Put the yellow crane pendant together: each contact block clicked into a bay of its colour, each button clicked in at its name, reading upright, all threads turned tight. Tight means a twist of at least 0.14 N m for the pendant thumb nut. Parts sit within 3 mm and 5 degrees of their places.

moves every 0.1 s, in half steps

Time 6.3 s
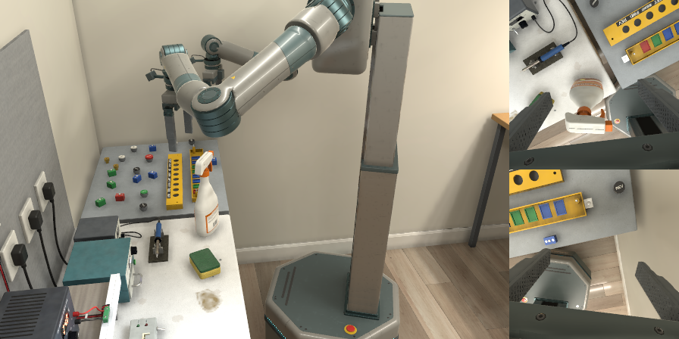C528 R458686730500600500523500597128e534648754 L442661595500600500523500597128e478606519

R502498501 L502498501
L502488501
L502476501
L502452501
L502430501e479456498
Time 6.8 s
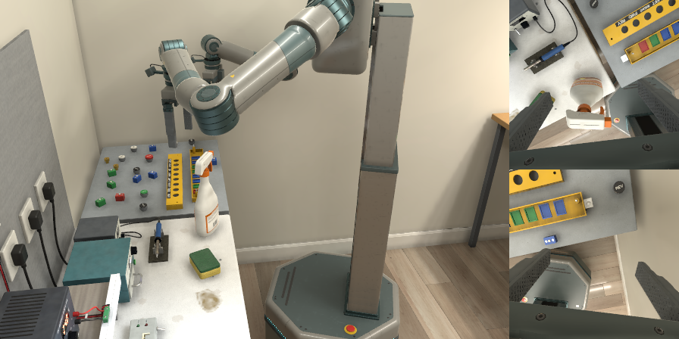C528 R458686730500600500523500597128e534648754 L442657595500600500523500597128e477604519

L502410499e471428494
L502398499e469414495
L504396501e472414496
L504400501e476414497
L504414501e480420497
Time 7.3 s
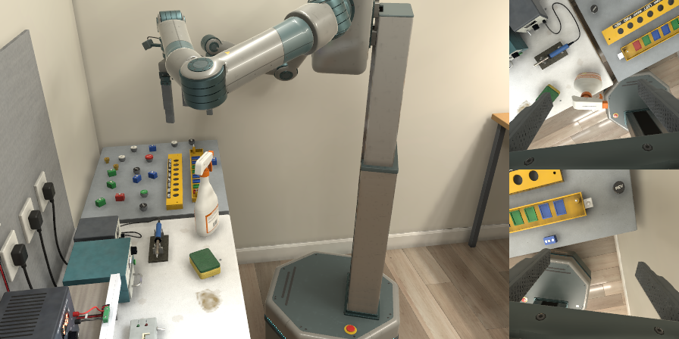C528 R458686730500600500523500597128e534648754 L442636595500600500523500597128e472588518

L502432501e485438500
L502458501
L502478501
hold
hold
hold
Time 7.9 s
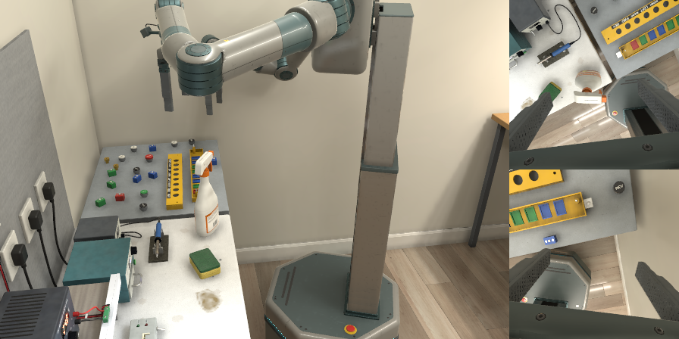C528 R458686730500600500523500597128e534648754 L442629595500600500523500597128e470579517

hold
hold
L504498501
L505496503
hold
hold
L504498501
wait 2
B500500502
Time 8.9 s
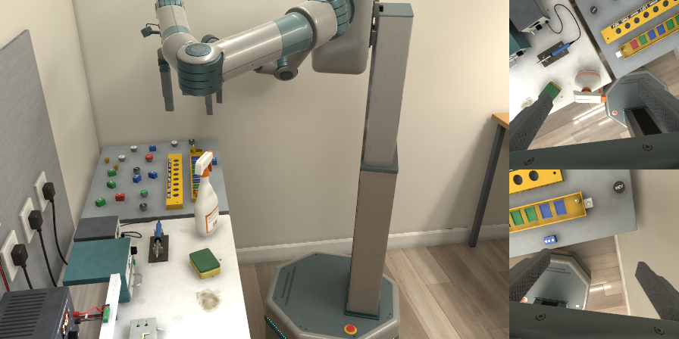C528 R458686730500600500523500597128e534648754 L442629595500600500523500597128e470579517

B501499508
B502497517
B504495526
B505494534
B506493542
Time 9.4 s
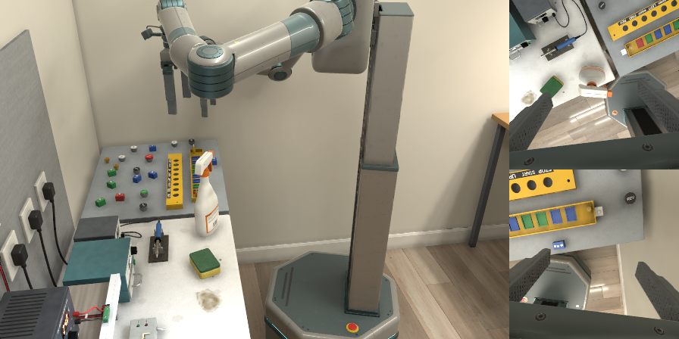C528 R451686723500600500516500599128e525648752 L445629588500600500516500599128e478579512

B507492550
B508490557
B509489564
B510489569
B511488574
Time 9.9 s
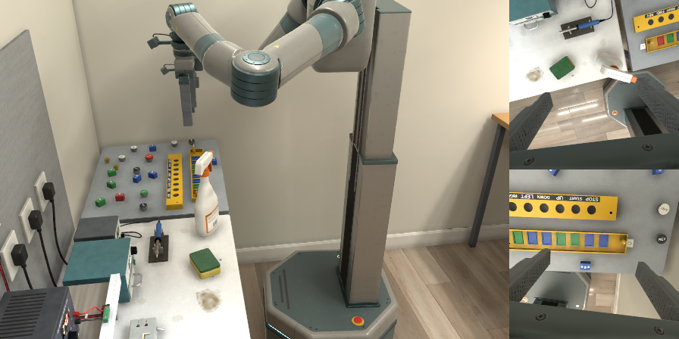C528 R433686699500600500495500600128e499648744 L456629566500600500495500600128e505579498

B511487578
B511487582
B512487584
B513486585
B513486586
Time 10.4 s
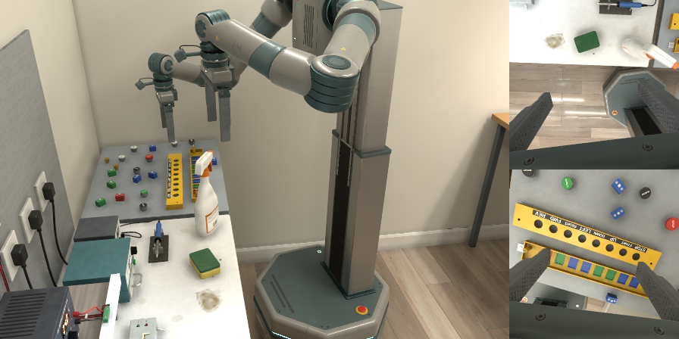C528 R418686661500600500466500594128e468648723 L479629540500600500466500594128e545579490

B512486586
B512486585
B512486582
B511487579
B511488575
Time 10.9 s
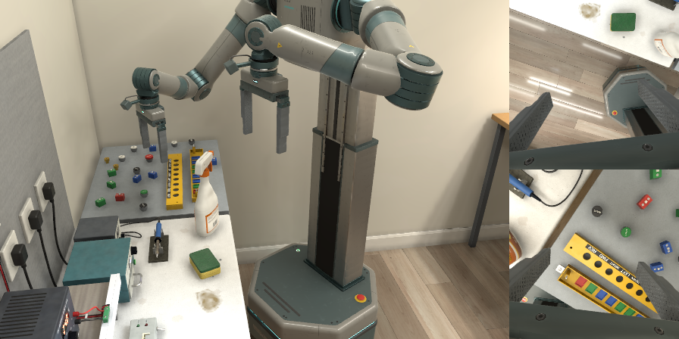C528 R414686619500600500439500579128e443648693 L508629522500600500439500579128e586579494

B510489571
B509489565
B508490559
B508491552
B506493545
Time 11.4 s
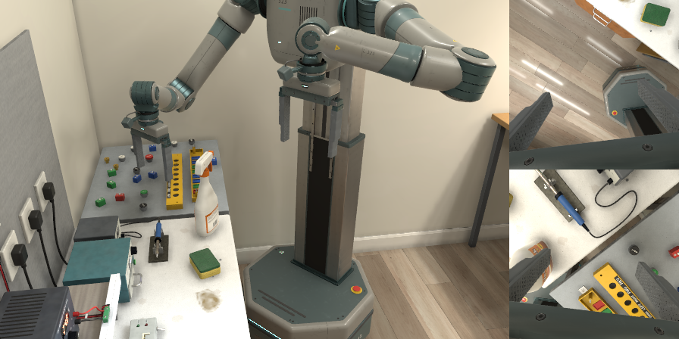C528 R420686587500600500423500563128e431648666 L534629514500600500423500563128e616579505

B505494537
B504495529
B503497520
B501498511
hold
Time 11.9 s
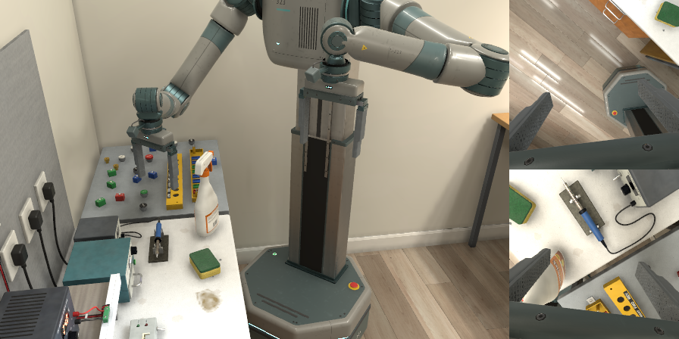C528 R424686574500600500417500556128e428648654 L545629513500600500417500556128e628579511

hold
hold
hold
hold
R480494489495496512500e481486499
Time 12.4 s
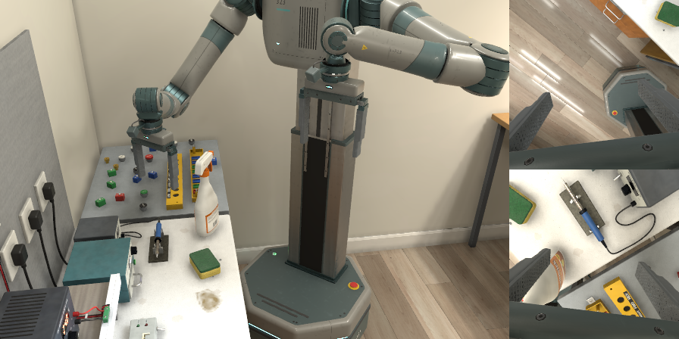C528 R424686574500600500417500556128e428648654 L545629513500600500417500556128e628579511

R453490474490492528500e471478500
R413476453481486549500e461468501
R387458435474480568500e459464502
R374430420470470582500
R378404411468460591500
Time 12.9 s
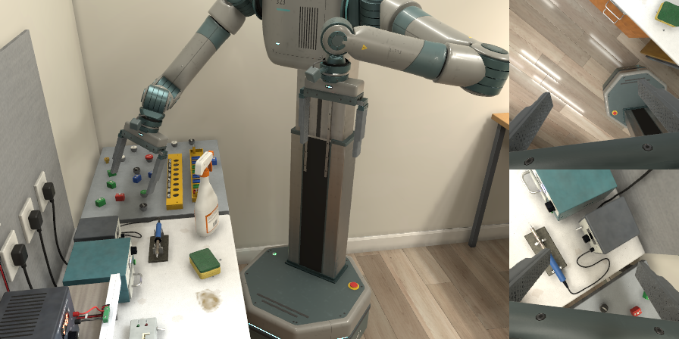C528 R406680564465592486416475548128e421642655 L545629513500600500417500556128e628579511

R395378406472452594500
R422362404474446595500
R455348405480440594500
R488346410484434594500
R525352415492430592500e455450516
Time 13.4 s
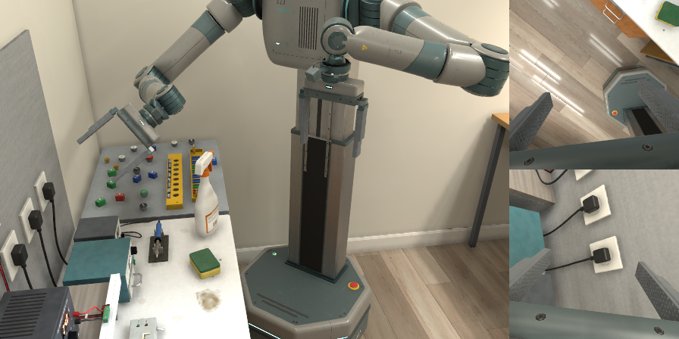C528 R391649541427542445440423522128e411632657 L545629513500600500417500556128e628579511

R557366425498428590500e456448519
R588388437505426588500e454444522
R607418452514422583500
R619460471527420577500
R619500492537420570500
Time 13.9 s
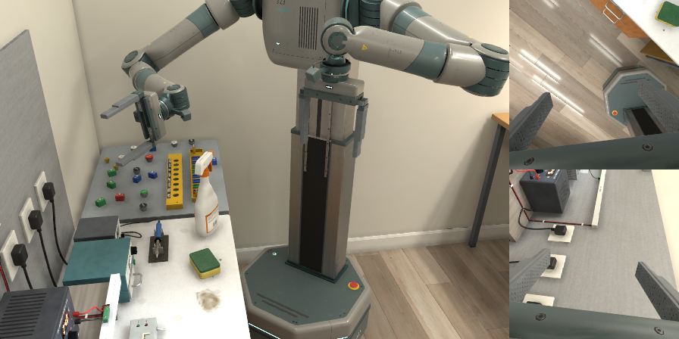C528 R411630529454510412494401492128e401620662 L545629513500600500417500556128e628579511

R597548525555426559500e440396543
R564584560568434547500e436372546
R517600593577450529500
R478600617582466515500
R448588634581482507500
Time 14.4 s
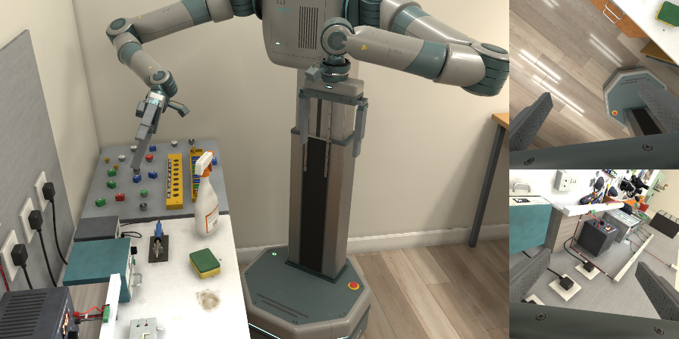C528 R419647544484548414532420450128e389595672 L545629513500600500417500556128e628579511

R436574648580492503500
R434558657576498503500
R438544664573498499500
R446528668572498497500
R453516672570496496500
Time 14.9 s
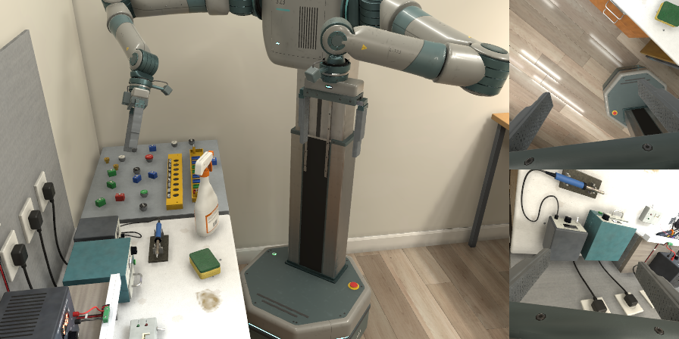C528 R405658578485585449535457417128e385572684 L545629513500600500417500556128e628579511

R467502677567494493500
R478492678564492489500
R490482672561488486500e509462558
R500476661556486484500e509472552
R506474632544488485500e509478537
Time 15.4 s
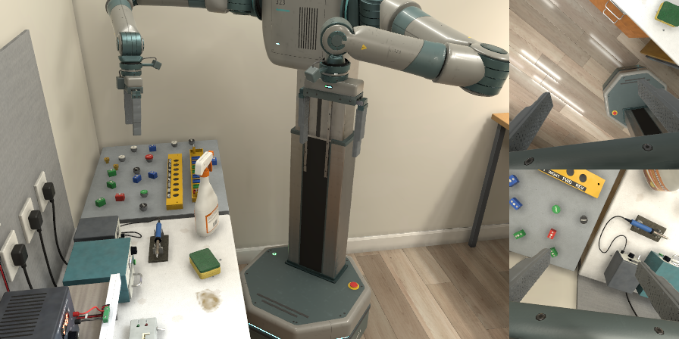C528 R401656613495599489541492409128e386562698 L545629513500600500417500556128e628580511

R510478597531490487500
R508486556520494490500
R506492527511498495500
hold
hold
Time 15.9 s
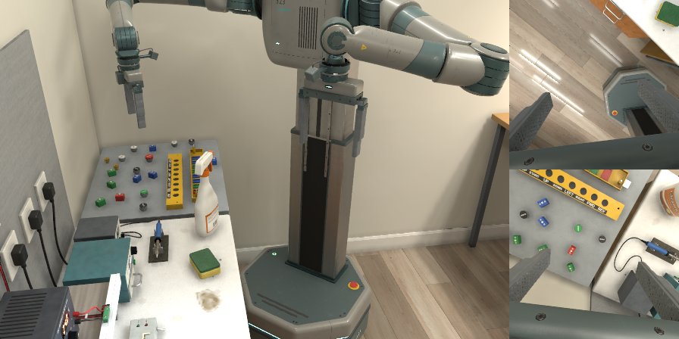C528 R402654623500600500543500410128e387560703 L544629513500600500417500556128e628579511

hold
hold
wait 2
R505496503
hold
hold
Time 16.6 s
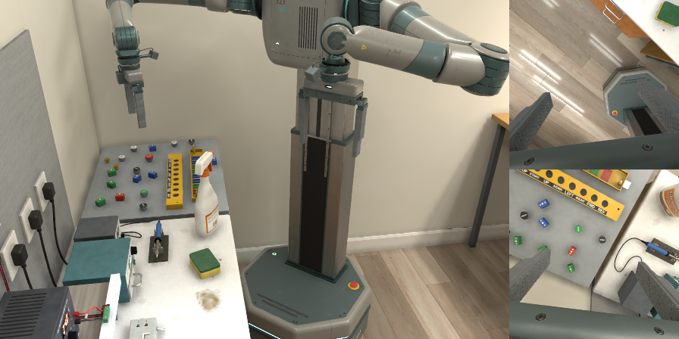C528 R402654623500600500543500410128e387560703 L544629513500600500417500556128e628579511

hold
R492514509500506500460
R480534518500516500460
R462564532500530500460
R447586541500540500460
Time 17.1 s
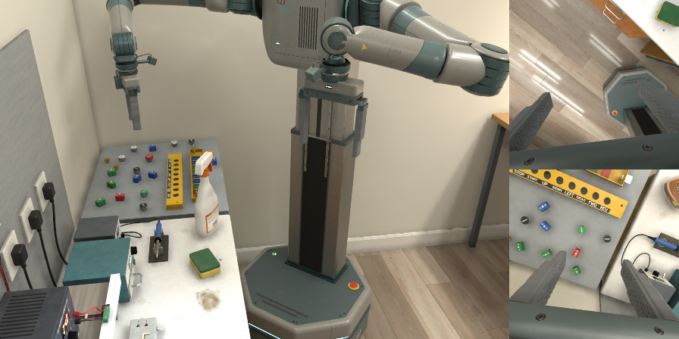C528 R398661626501600500533500406067e388562705 L545629513500600500417500556128e628579511

R436604550500548500500
R430612554501552502500
R429616555499552502500
R429616555499552502500e500530492
R429616555499554502500e497530482
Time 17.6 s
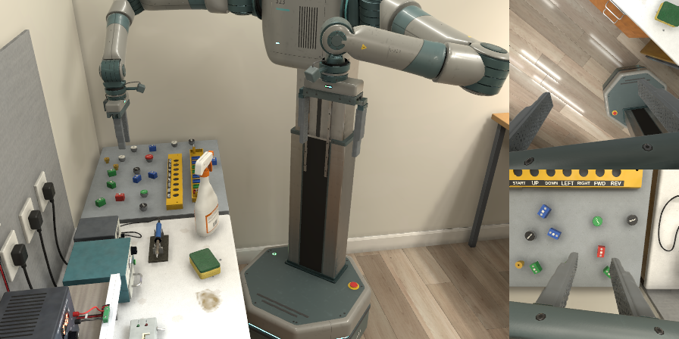C528 R383686637501600500495500400048e389570708 L544628513500600500417500556128e628579511

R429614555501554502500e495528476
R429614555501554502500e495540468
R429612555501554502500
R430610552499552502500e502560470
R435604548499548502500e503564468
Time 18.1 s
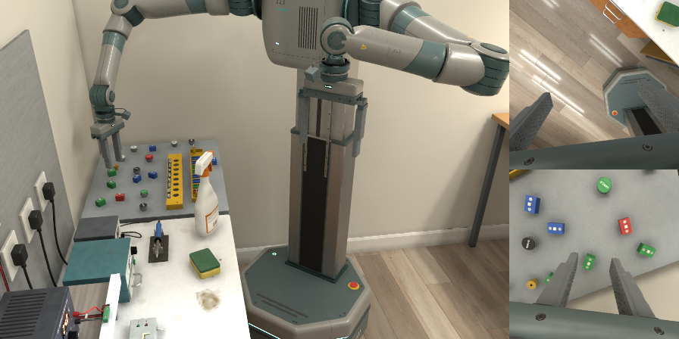C528 R367711649501600500456501410048e388578702 L544628513500600500417500556128e628579511

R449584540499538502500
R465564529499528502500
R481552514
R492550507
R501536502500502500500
